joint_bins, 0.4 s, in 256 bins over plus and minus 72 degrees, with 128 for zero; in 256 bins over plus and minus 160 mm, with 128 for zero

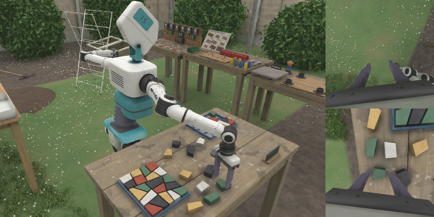R joints 75 119 -96 66 -75 76 -47, 67 -775 49, 0 0 -100, 15 99 0, 71. L joints 82 115 -88 101 -88 83 15, 222 625 70, 1 0 -100, 49 -87 0, 68. Torso joints 369. Base. Camera -665 -1284 873, 53 71 -47, 81 -59 1

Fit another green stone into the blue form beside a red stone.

129 127 123 127 129 125 128 141 128 128 128 128 128 128 128 135 128 128 128 128
